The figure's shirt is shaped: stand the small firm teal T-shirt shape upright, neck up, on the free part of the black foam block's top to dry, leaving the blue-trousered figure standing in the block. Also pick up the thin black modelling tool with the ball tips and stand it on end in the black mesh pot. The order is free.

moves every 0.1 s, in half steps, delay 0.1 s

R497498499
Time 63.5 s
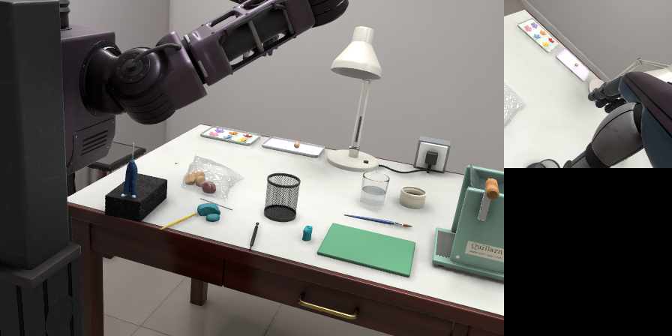C522 R504549559500600500535500594081t513490603i518589604m503590605r489590602l476588586e525510476

R497500499
R498502501499504504500
R500506500501512510500
R501510502500520519500
R503516501501528527500
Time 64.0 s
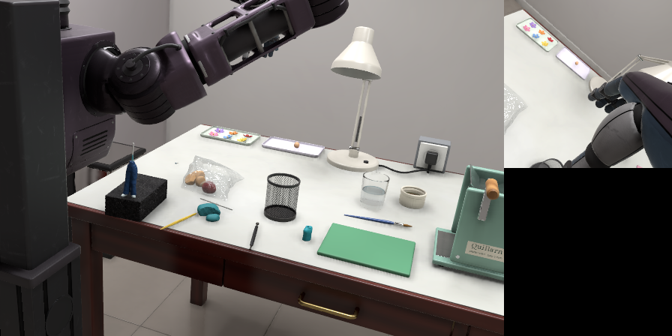C522 R504550559496600500539501592081t513490603i518589604m503590605r489590602l476588586e525510476

R505520502499538534500
R510524503499546540500
R511528502500556547500
R514532504500564553500
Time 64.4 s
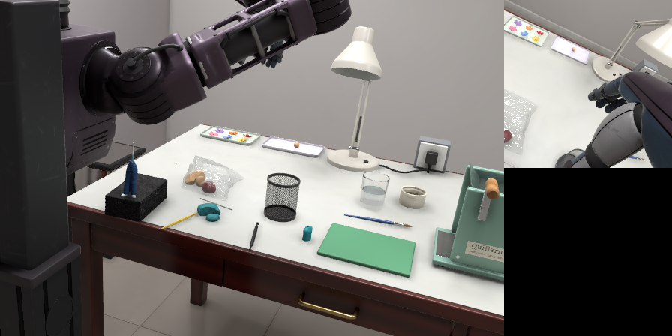C522 R505553560473596504559513580081t513490603i518589604m503590605r489590602l476588586e527513476

R518536504497572556500
R523540505494582561500
R529544503491590565500
R534548501488596568500
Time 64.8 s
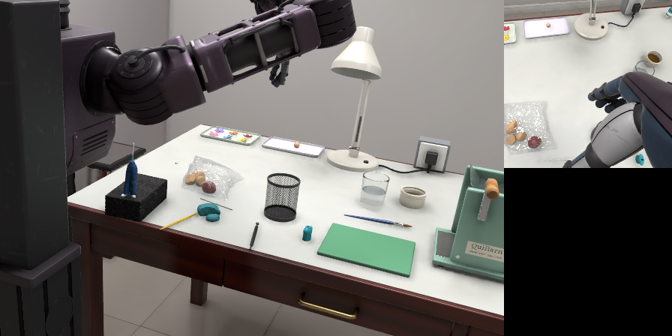C522 R508560562446581522579541544081t513490603i518589604m503590605r489590602l476588586e529518475

R541550496486602569500
R546554492482608570500
R550560486478614569500
R553564481473618569500e516544486
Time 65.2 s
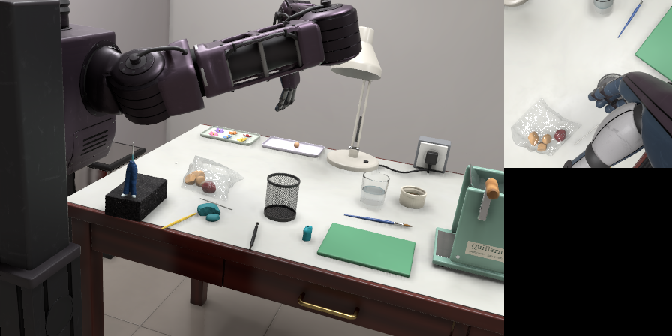C522 R516569562440558556563577488081t513490603i518589604m503590605r489590602l476588586e533525473

R555570474469620568500e516546484
R556572467465622568500e514546480
R554572460463622564500e512540481
R551574452459622563500e511538477
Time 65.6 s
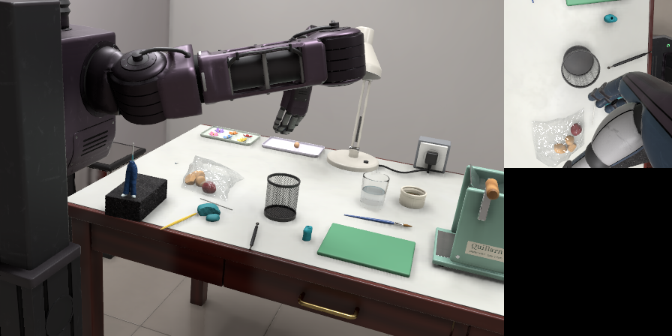C522 R527582558471551581497584446081t513490603i518589604m503590605r489590602l476588586e535533470

R545572446457618560500e510536473
R541570441457614558500
R534564439455610554500
R527560439455606552500
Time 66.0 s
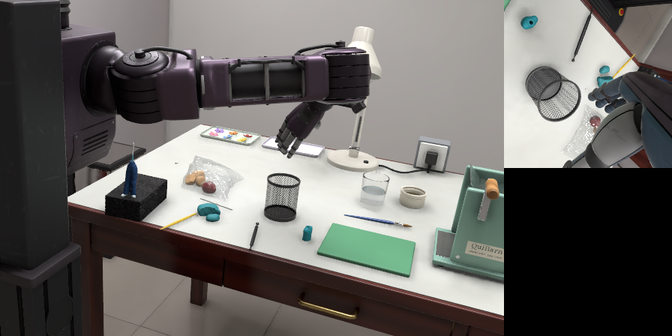C522 R538596548509569572428554457081t513490603i518589604m503590605r489590602l476588586e537540465

R522554441456600550500
R518548443457594547500e505528477
R515542446458588543500
R510536450461580539500
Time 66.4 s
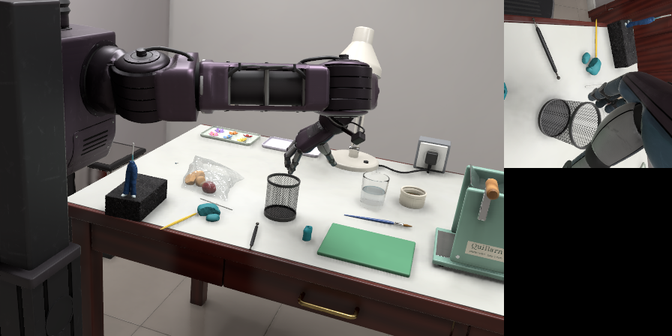C522 R542607536519590539402519503081t513490603i518589604m503590605r489590602l476588586e538544461

R508530457467570533500
R506524462470560530500
R503518467475552526500
R501514474478542523500
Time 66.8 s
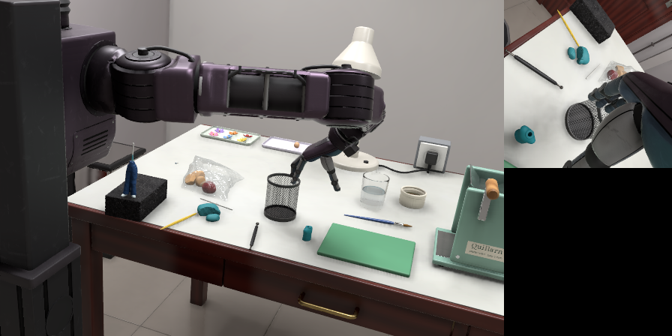C522 R544613527509599511410504543081t513490603i518589604m503590605r489590602l476588586e538547457

R500512481484532516500
R500506487489522510500
R500502494
R499500496
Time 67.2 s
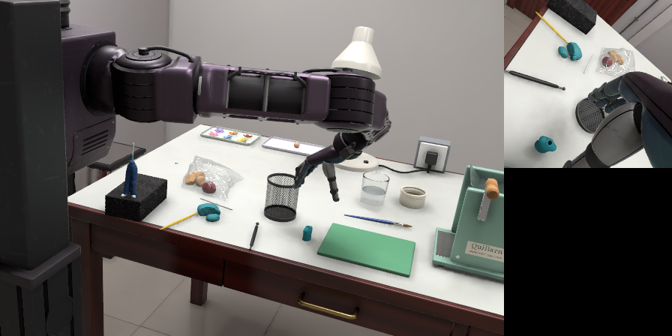C522 R544615523501600500420500560081t513490603i518589604m503590605r489590602l476588586e538548455

R497500499500500500500
hold
R498498501
Rt500503501i500497501m500496500r500497500l500498501
R501508502t500512501i500488501m500488500r500488500l500491504
R501522504m500488500r500488500
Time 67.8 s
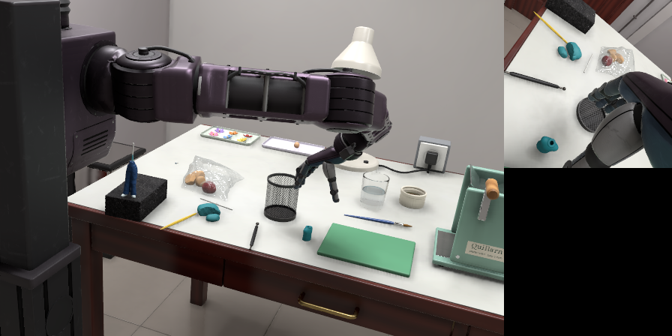C522 R544615523500600500420500561081t513490603i518588604m503589605r489589602l476587586e538548455

R502534506t500512500i500489500m500488500r500489500
R501540504t500510500i500490500m500488500r500488500l501490503
R498540501t500512500i500489500m500488500r500488500l501489502
R499542498t500504500i500499500m500499500r500495500l500493501
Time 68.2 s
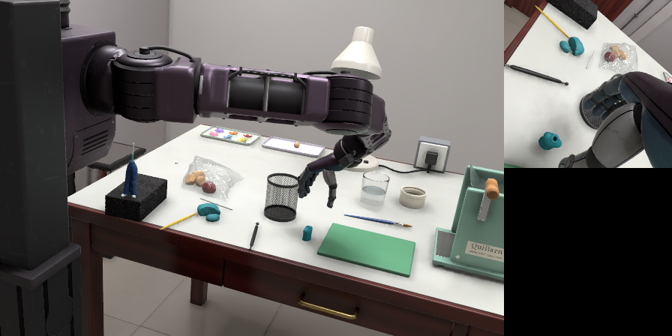C522 R545621524500600500420500560055t513505605i518573606m503572605r490573602l477577590e538550458

R498538501t501513498i500496499m500498499r500496500l500495500
R498536501t500503500i500496500m500497500l500497500
R498524501t500508499i500493499m500495499
Rt499498500i500498500m500498500
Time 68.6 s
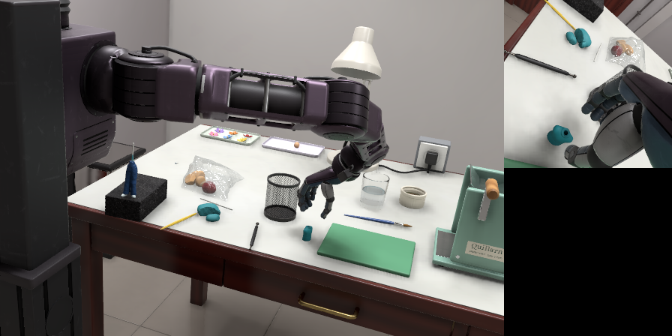C522 R545628524500600500420500561037t513517604i518566605m503567605r490566602l477567592e538553461

Rt500498500m500499500
hold
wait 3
R496498499
hold
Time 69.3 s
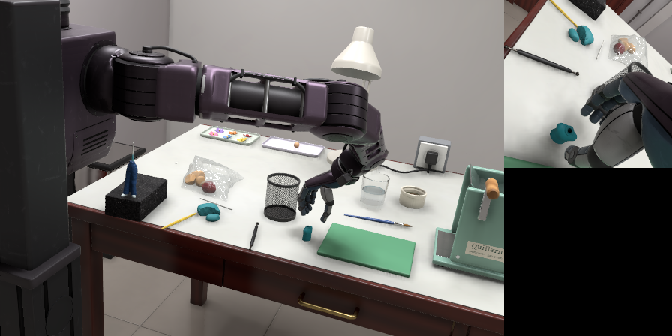C522 R545630524500600500420500561036t513515604i518564605m503564605r490565602l477567592e538554461

hold
R497498499
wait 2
R491512503
R487528507
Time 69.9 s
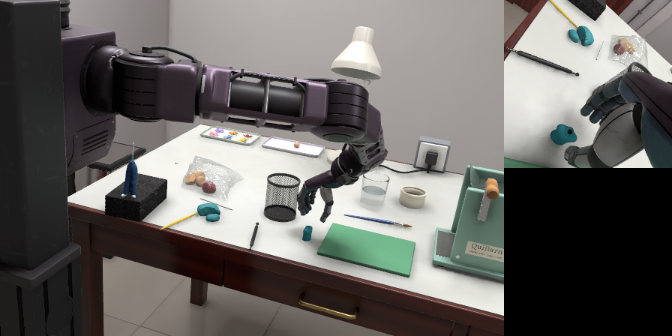C522 R545630523500600500420500561036t513515604i518564605m503564605r490565602l477567592e538553461

R487540507
R493542505
R496540501
R498534501
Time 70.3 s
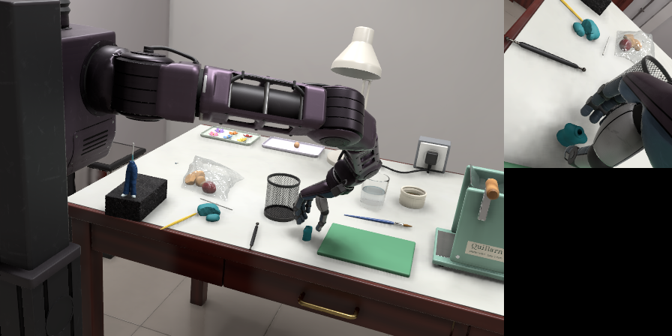C522 R543637525500600500420500560036t513515604i518564605m503564605r490565602l477567592e538556464

R497522499
hold
hold
Rt500504500i500495500m500496500r500495500l500495500
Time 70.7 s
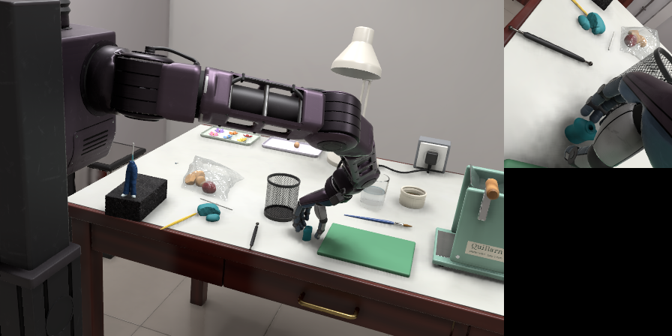C522 R543641525500600500420500561036t513515604i518564605m503564605r490565602l477567592e537559466

hold
Rt500504500i500495500m500496500r500495500l500495500
Rt500503500i500495500m500496500r500495500l500495500
Rt500503500i500496500m500496500r500495500l500495500
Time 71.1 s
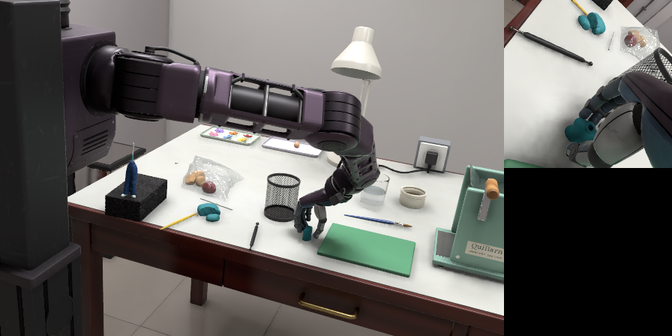C522 R543641525500600500420500561027t513519604i518558605m503560605r490559602l477561592e537559466

Rt500503500i500495500m500496500r500494500l500495500
Rt500503500i500495500m500496500r500494500l500495500
Rt500503500i500495500m500496500r500494500l500495500
Rt500504500i500495500m500496500r500494500l500495500
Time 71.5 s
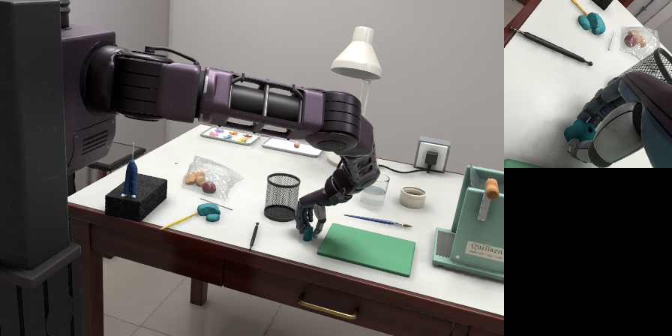C522 R543641525500600500420500561018t513522604i518552605m503554605r490552602l477554592e537559466

Rt500499500i500495500m500496500r500494500l500495500
Ri500499500m500496500r500494500l500495500
Rm500496500r500495500l500495500
Rm500495500l500495500
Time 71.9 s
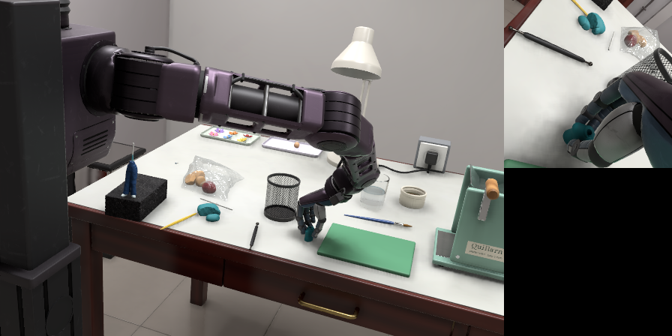C522 R543641525500600500420500561015t513522604i518549606m503550605r489544603l477548592e537559466

Rt500502500i500499500m500499500r500499499l500498500
Rt500507499i500496499
Rr500501500
Rm500499499r500500501l500499500
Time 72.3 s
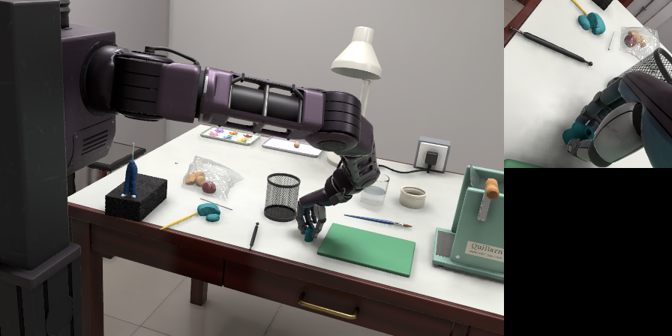C522 R543641525500600500420500561013t513523604i518548606m503549605r490543602l476545592e537559466

Ri500496499m500498499r500499500
hold
hold
R498478501
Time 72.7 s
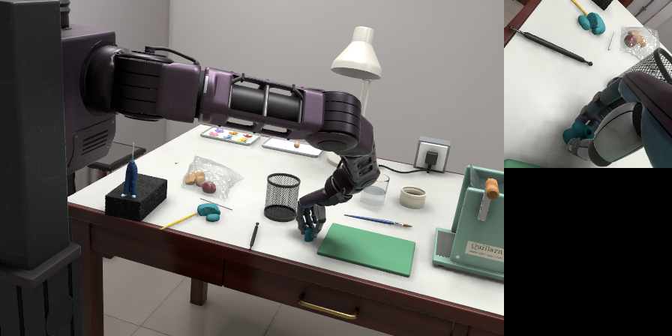C522 R543641525500600500420500561013t513523604i518548606m503548605r490542602l476544592e537559466

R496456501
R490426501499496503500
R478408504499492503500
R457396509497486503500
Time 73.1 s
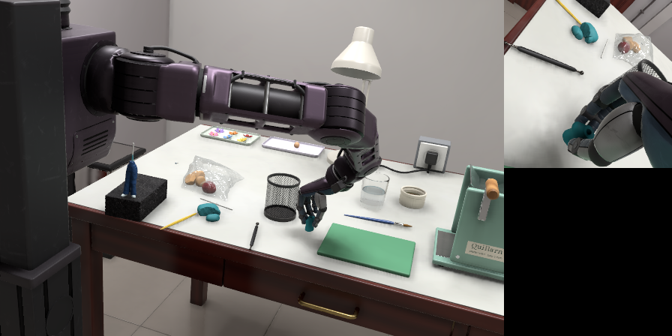C522 R542632525499600500420500559013t513523604i518548606m503548605r490542602l476544592e538556463

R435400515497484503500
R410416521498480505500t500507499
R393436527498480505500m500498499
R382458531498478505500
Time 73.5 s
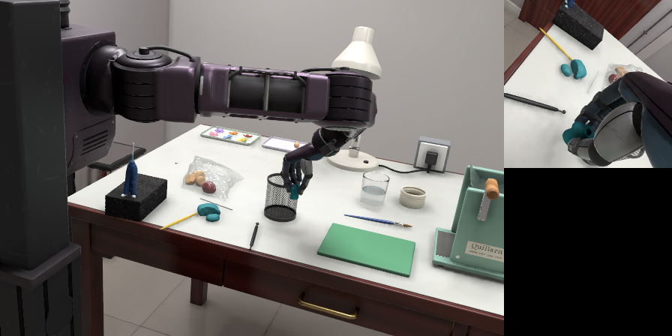C522 R530615528498600499414499551012t513523605i518548606m503548605r490542602l476544592e538549459

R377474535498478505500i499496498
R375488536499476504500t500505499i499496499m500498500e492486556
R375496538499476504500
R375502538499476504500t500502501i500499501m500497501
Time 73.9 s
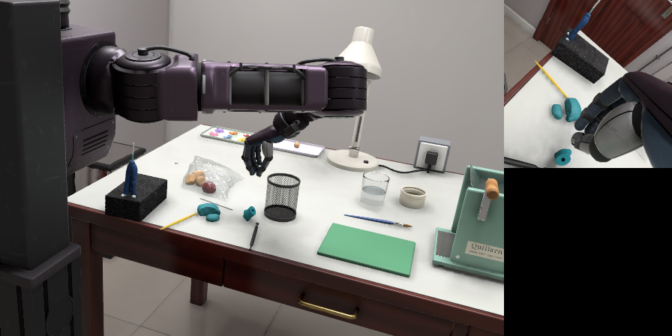C522 R507610534496600497407497537002t513531603i517543604m503546604r490542602l476544592e538546466

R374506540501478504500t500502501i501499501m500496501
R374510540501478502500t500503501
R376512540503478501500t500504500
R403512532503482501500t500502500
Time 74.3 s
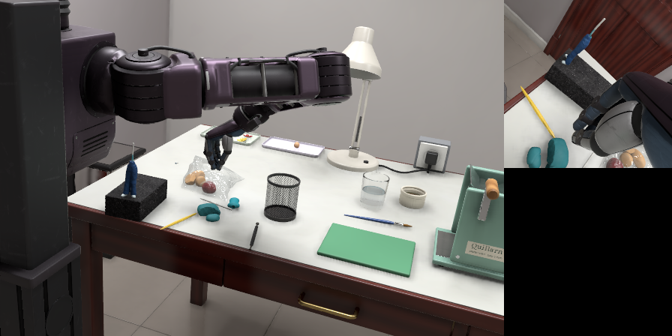C522 R484612542495600496403496523000t513533605i518543605m503542606r490542602l476544592e534545482

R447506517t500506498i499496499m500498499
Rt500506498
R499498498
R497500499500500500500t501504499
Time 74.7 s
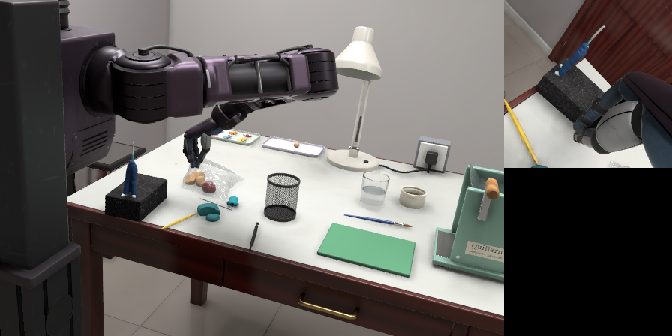C522 R475613545494600496402495517000t512535604i518542606m503541605r490542602l476544592e529545492

R496500499
Ri500498499
Rt500498500i500506501m501497497
Rt500483503i501522504m501491485r502492492l503496497
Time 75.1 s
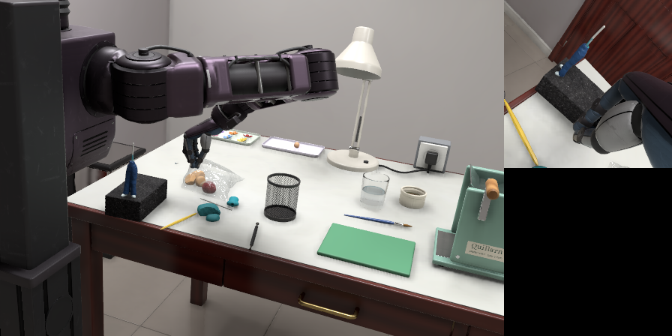C522 R475613545494600496402495517000t512533605i518542605m503540604r490542602l476544592e529546492

Rt499467501i499537501m502491470r503486475l508488486
Rt499464499i498540498m501499465r502491461l508486470
Rt501471496i496525497m501504477r500501465l503494466
Ri496515496r499506482l500501477
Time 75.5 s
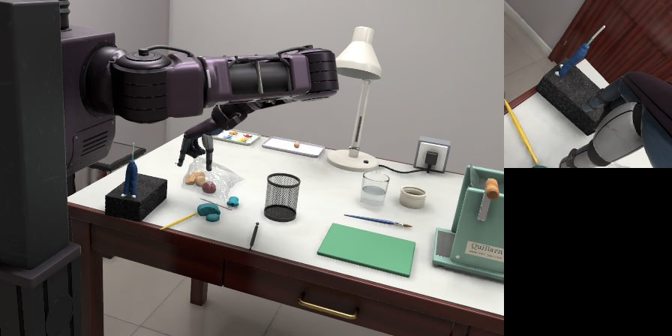C522 R475613545494600496402495517043t512500606i516579607m505533569r492528567l484529569e529546492

Rt501493498m500502497l499503490
Rm500501498r500501499l500501497
R500500500502500499500t500506501i499491501m500501498l500501497
R504500501509498501500t500516501i500489501r500500499
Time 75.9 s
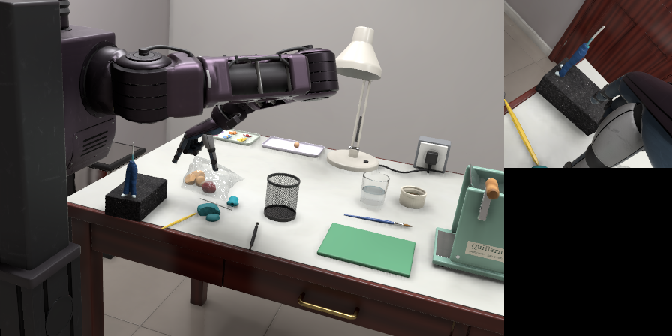C522 R475613545494600496402495517060t513490603i513588604m505536563r492534556l483532552e529546492

R511500500515498501500t500515501i500487501
R520502502525496504500t500512500i500489500
R526504501531496504500t500503500i500498500
R530508500537496504500t500509500i500492500m500500499r500500499l500500499
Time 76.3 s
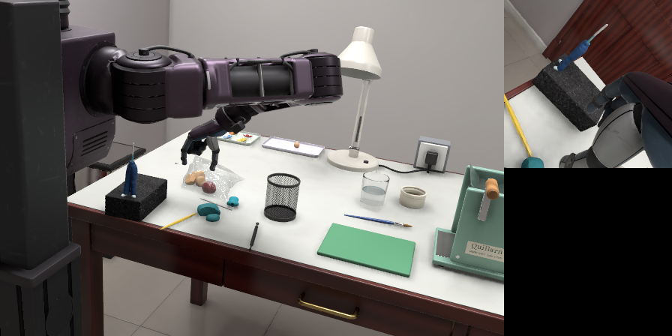C522 R477613546493599507401492515035t513507605i513571606m505537562r492534555l482533550e531547488

R532508501541496502500t500504500i500496500m499500500r500501500
R534510501542496500500m500500501r500500501
R534508501542498500500t500504499i500494499m500500501r500500501
R534510499542500498500t501515498i502484497m500500498r500500498l500500499
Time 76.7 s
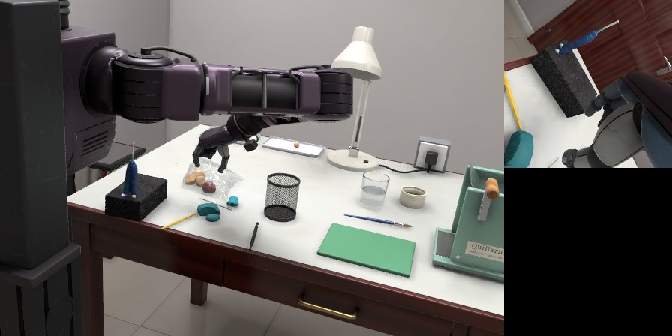C522 R484615547491594532401487509028t513512605i513567606m505537563r492534556l482533550e535551478

R534512499541500496500t500505499i500494499m500500499r500500499l500500501
R534514499540500492500t499496501i499506501l500500501
R534516499539500490500t499492501m500500501r500500501
R533518497540502488500
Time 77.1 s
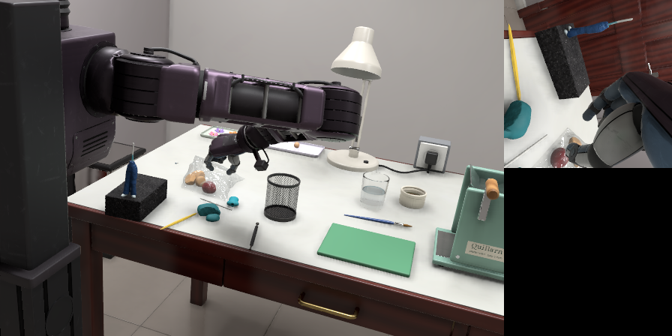C522 R491617548494583556401488506021t513516604i513563605m505536562r492534555l482533550e537556468

R530522496540502488500
R524524496538502487500
R516526497531502487500
R508522497525502487500
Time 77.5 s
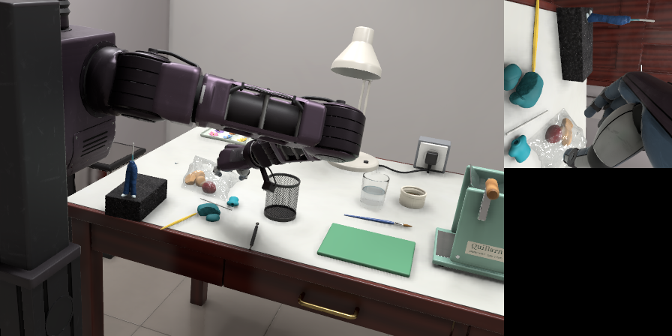C522 R496621548500567574400495505026t512513604i512566606m505536562r492534555l482533550e537562459

R502518499518502490500
R499510498
hold
hold
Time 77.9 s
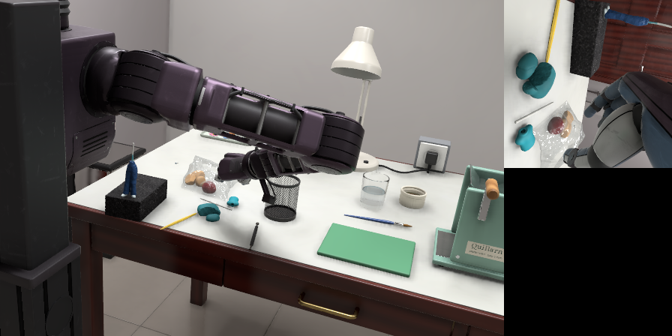C522 R498623547505559581400500506026t512513604i512566606m505536562r492534555l482533550e537566456

hold
R501500521
R503502544
R504516566
R505532573500502500500
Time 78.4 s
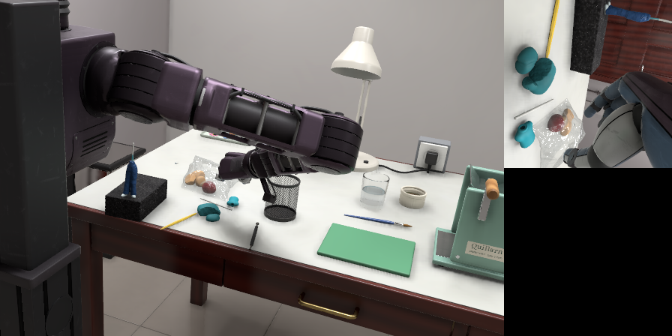C522 R498624551505559581400500506026t512513604i512566606m505536562r492534555l482533550e536567459

R504556558
R503570537
R502570516
R500558506
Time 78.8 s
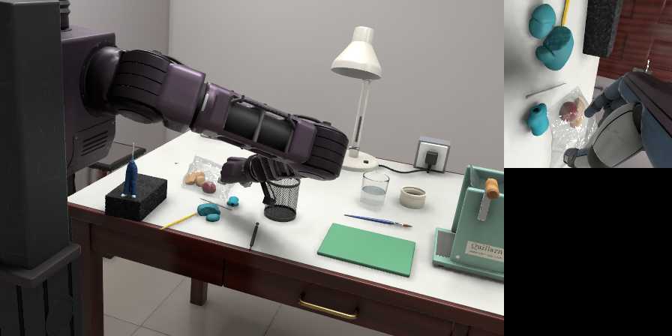C522 R499632562505559581400499506026t512513604i512566606m505536562r492534555l482533550e533575469

R498548501
R497540499
R497524499
hold
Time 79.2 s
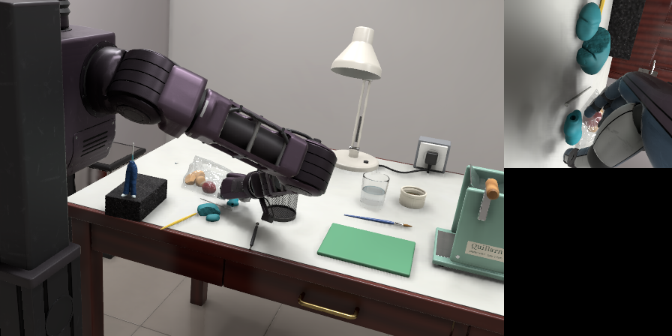C522 R499642563505559581400499507026t512513604i512566606m505536562r492534555l482533550e529583470

hold
Rt500505500i500494500
hold
R498500501t500505500i500494500
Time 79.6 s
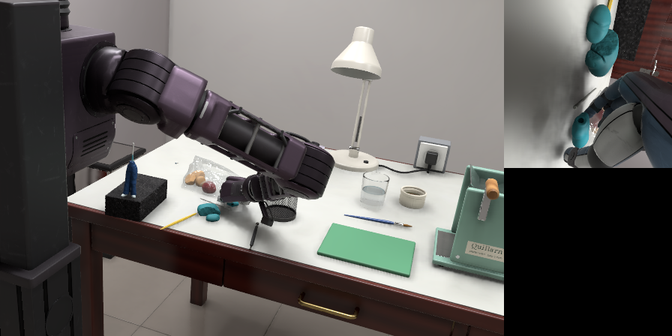C522 R499644562505559581400500507022t513515604i512563606m505536562r492534555l482533550e529584470

Rt500504500i500494500
Rt500504500i500494500
Rt500504500i500493500
Rt500503500i500495499
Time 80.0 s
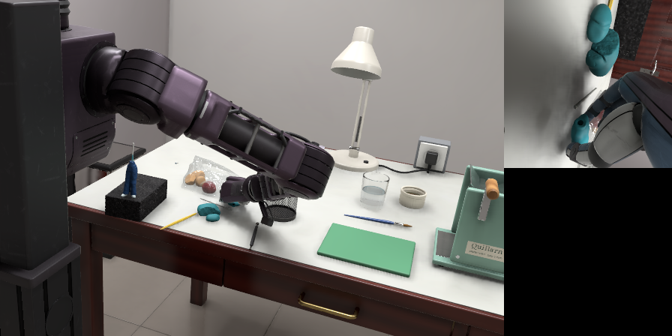C522 R499644563505559581400500507016t513519605i512558606m505536562r492534555l482533550e529584471

Rt500506499i501493498m500500498r500500498l500500498
Rm500500497l501500498
Rt501510498i501492498r500500497l501500498
Rt501509498m500500497l501500498
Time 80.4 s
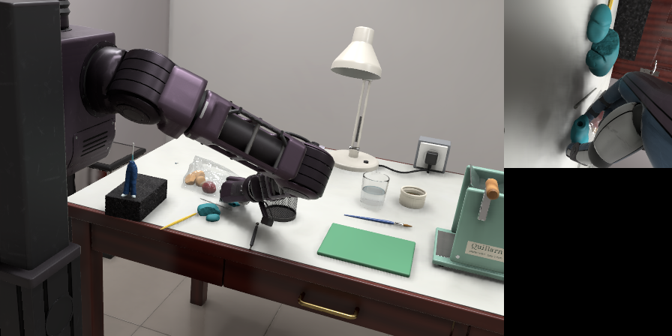C522 R499644563505559581400500507015t512519605i513556606m505537560r492534554l482533549e529584470

Rr500500498l500500498
hold
Rm500500498r500501498l500501498
R497490499
R497474499496500501500
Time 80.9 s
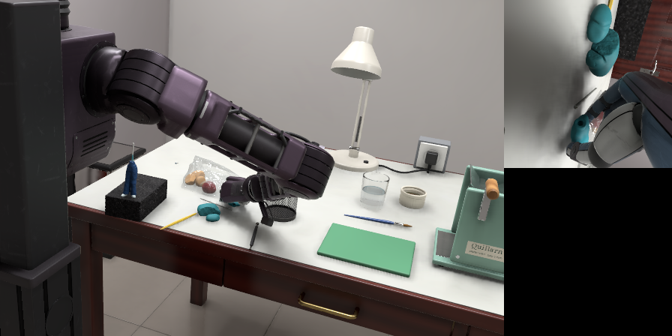C522 R499644563505559581400500507015t513519605i512556606m505537557r492534551l482533546e529584471

R498458501489500504500
R496448501480500509500
R490444501469500515500
R484442502464500517500
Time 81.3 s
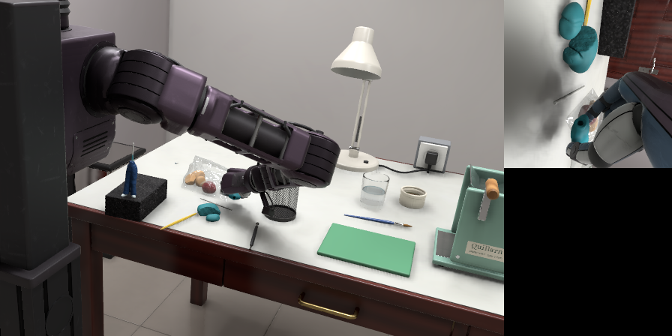C522 R499638562504564577400497507015t513519605i512556606m505537556r492535550l482534545e531577472

R477442500459500517500
R468446499457500517500
R457454498457500515500
R451462498457500515500
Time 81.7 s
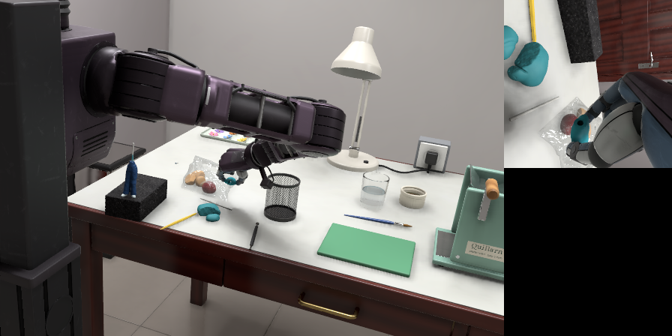C522 R495628562496581559401488509015t513519605i512556606m505537556r492535550l482534545e533565478

R444470499456502513500
R440476498456502513500
R438482499457502511500
R436486499457502511500
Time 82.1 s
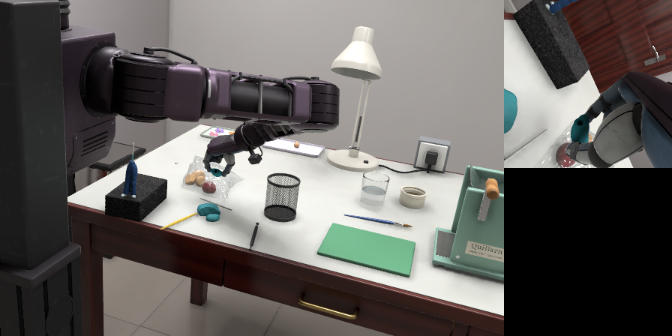C522 R485623561488593535403482514015t513519605i512556606m505537556r492535550l482534545e531558488

R436490499457502509500
R434494498457502509500e463484562
R432496501456502507500
R430498501455504505500
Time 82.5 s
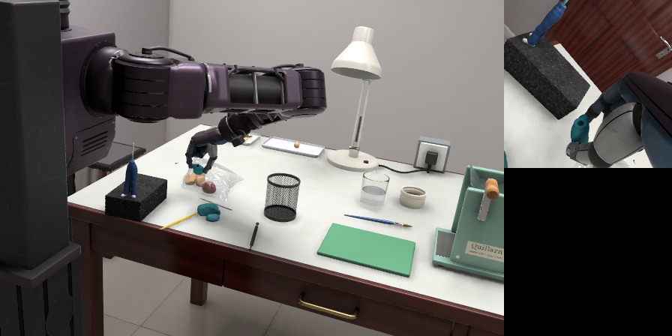C522 R474621560482598508404481521015t513519605i512556606m505537556r492535550l482534545e525555498

R430500501455506505500
R428500500456506503500
R430502499456508503500
R429500502458508500500
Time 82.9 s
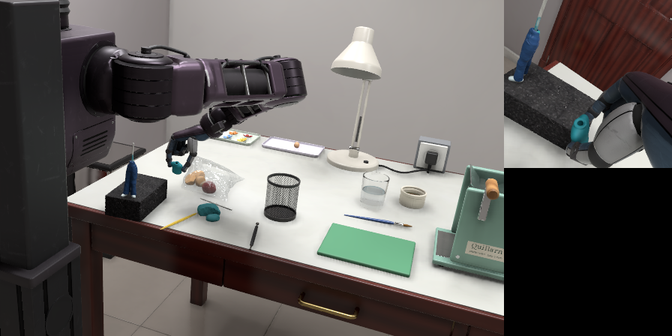C522 R461621559478596480405485529015t513519605i512556606m505537556r492535550l482534545e516554510

R429502504460510499500
R432500505461512497500
R440498504467512497500
R452498502474510499500
